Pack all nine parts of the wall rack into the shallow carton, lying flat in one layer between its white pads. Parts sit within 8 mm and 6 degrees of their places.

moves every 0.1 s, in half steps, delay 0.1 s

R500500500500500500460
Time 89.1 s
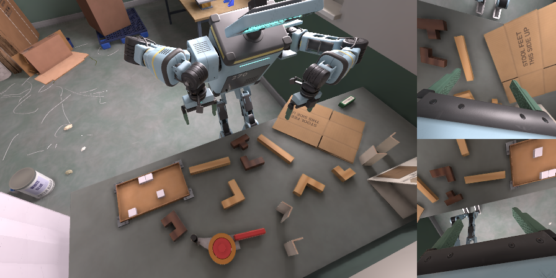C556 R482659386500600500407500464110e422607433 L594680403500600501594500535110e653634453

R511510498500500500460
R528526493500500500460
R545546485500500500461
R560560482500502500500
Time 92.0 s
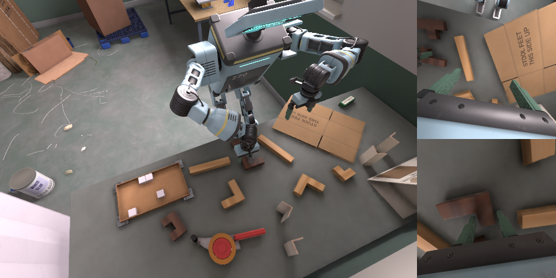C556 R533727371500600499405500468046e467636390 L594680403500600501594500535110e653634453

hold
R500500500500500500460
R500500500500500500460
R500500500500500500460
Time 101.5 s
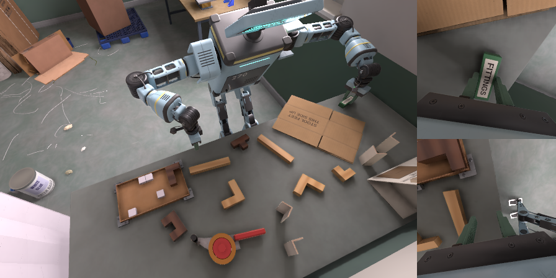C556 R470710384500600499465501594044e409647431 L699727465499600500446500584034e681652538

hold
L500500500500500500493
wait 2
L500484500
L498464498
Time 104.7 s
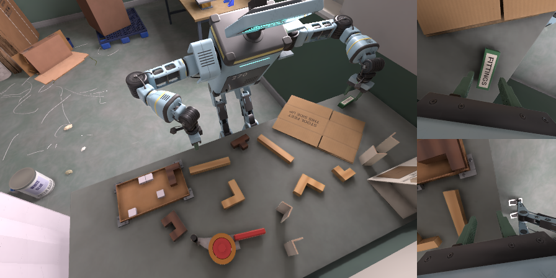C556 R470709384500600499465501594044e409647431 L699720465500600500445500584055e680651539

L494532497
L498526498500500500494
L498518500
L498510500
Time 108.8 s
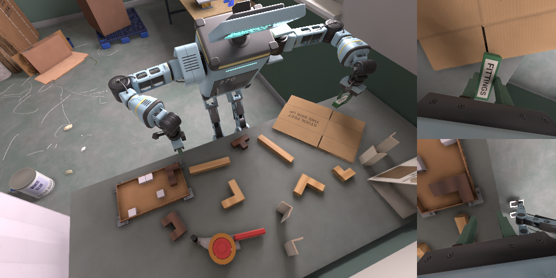C556 R449709377500600499467501594044e389647425 L678713452500600500448500585034e662651527

B502470496
B503469496
B503467496
B503466495
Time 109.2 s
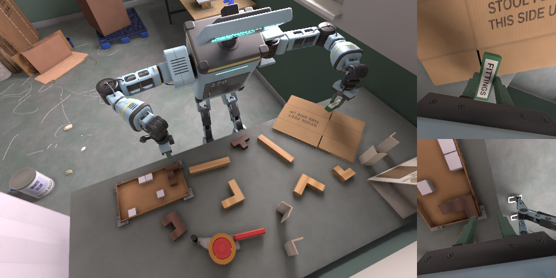C556 R436709373500600499468501595044e376647421 L665713444500600500449500586034e650651520

B503465495
B503464495
B503463495
B503463494
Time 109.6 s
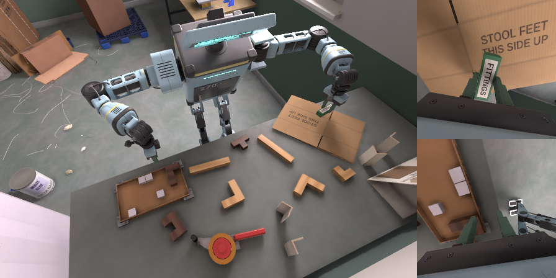C556 R419709367500600499469501595044e360647417 L650713436500600500450500587034e637651512

B503462494
B503461495
B503461495
B503461494
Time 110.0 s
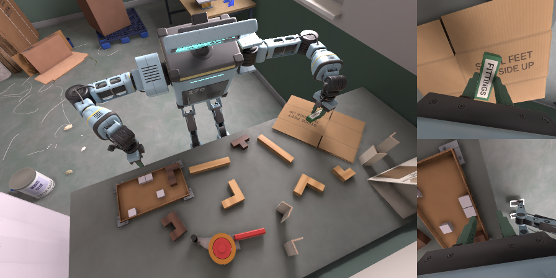C556 R402709362500600499471501596044e343647412 L633713427500600500451500587034e621651503

B503460494
B503460495
B503460495
B503461494
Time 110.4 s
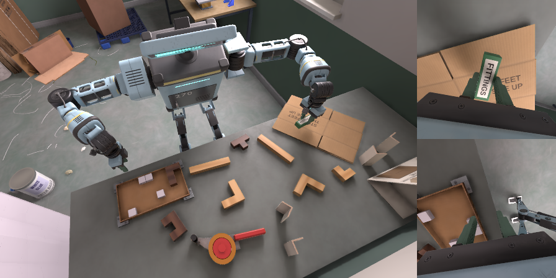C556 R383709357500600499472501596044e326647408 L615713417500600500453500588034e605651494

B503461494
B504461495
B504461495
B503462495
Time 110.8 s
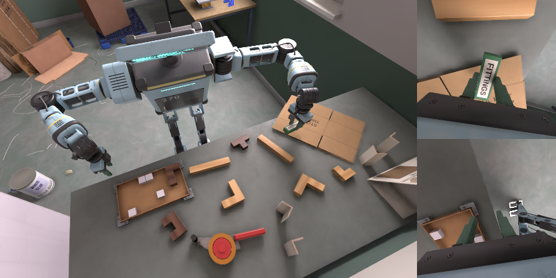C556 R365709352500600499474501597044e308647404 L598713409500600500454500589034e589651485

B503463495
B503464495
B502465495
B502467495
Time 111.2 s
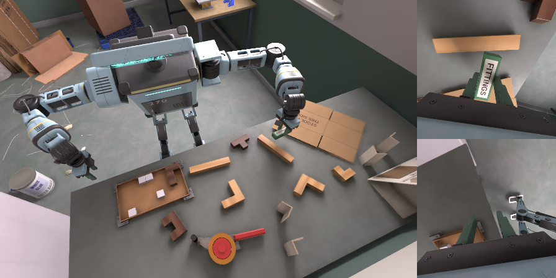C556 R347709348500600499476501597044e291647401 L581712401500600500456500590034e573651477

B503468495
B503469495
B503470496
B502471496
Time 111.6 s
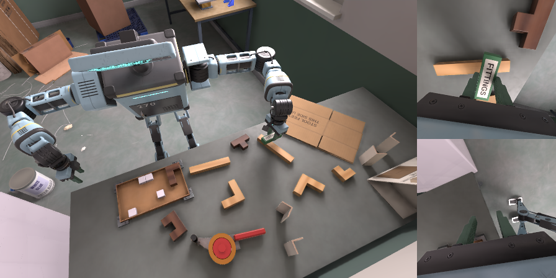C556 R332709344500600499477501597044e277647398 L567713394500600500457500590034e560651470

B502472496
B502474496
B502477497
B502479497
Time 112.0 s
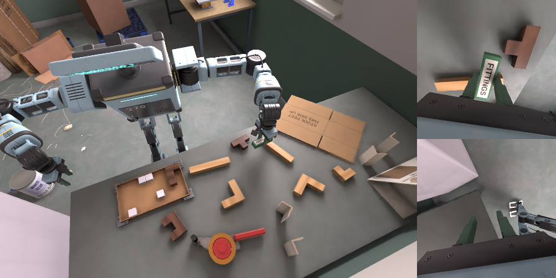C556 R318710342500600499478501598044e264647396 L554712388500600500458500591034e548651465

B502480497
B501482498
B501484498
B501486498
